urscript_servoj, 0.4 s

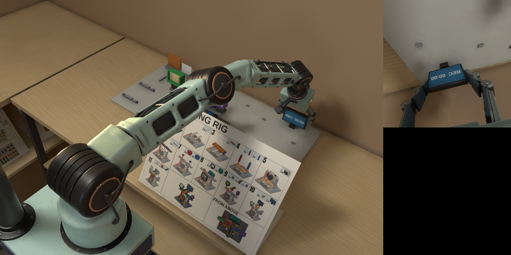R joints 1 81 -35 34 50 45 -28, 846 -131 65, 47 -1 -88, 0 100 -1, 91. Torso joints 420. Base. Camera -197 -388 912, 60 41 -69, 61 -79 5
servoj([0.0217, 1.4208, -0.6089, 0.5909, 0.8745, 0.7866, -0.4945])
rq_move(86)
set_torso([0.420])
set_base([0.000, 0.000, 0.0000])

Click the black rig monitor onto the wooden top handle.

servoj([0.0197, 1.4030, -0.6061, 0.6040, 0.8718, 0.7929, -0.5039])
rq_move(104)
